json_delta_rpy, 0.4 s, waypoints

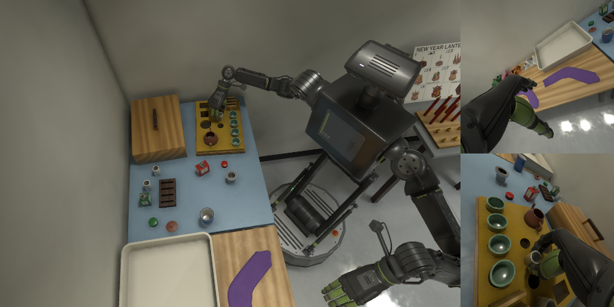R 213 -572 67, 1 3 -100, 95 30 2, 24, tips 16 25 124, 24 65 125, 7 64 125, -10 43 56, -22 42 51. L 435 337 344, -1 1 -100, -96 29 1, 96, tips 15 12 123, 21 -106 124, 4 -106 125, -13 -107 122, -28 -104 102. Base. Camera 773 257 1236, -33 -43 -84, -80 60 0

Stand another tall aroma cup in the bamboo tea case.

{"right": {"position": {"x": -0.6, "y": -0.7, "z": 3.9}, "rotation": {"roll": 0.1, "pitch": 0.0, "yaw": 0.0}, "grip": 0.60, "thumb": {"thumb_x": -0.1, "thumb_y": -15.6, "thumb_z": 0.0}, "index": {"index_x": -0.1, "index_y": 18.0, "index_z": -0.1}, "middle": {"middle_x": 0.0, "middle_y": 19.3, "middle_z": -0.1}, "ring": {"ring_x": 0.0, "ring_y": -3.1, "ring_z": 3.7}, "little": {"little_x": 1.0, "little_y": -2.1, "little_z": 4.1}}, "left": {"position": {"x": -0.1, "y": -0.2, "z": 0.0}, "rotation": {"roll": -0.1, "pitch": 0.0, "yaw": 0.0}}, "base": {"forward": -0.1, "left": -0.1, "turn_left": 0.0}}
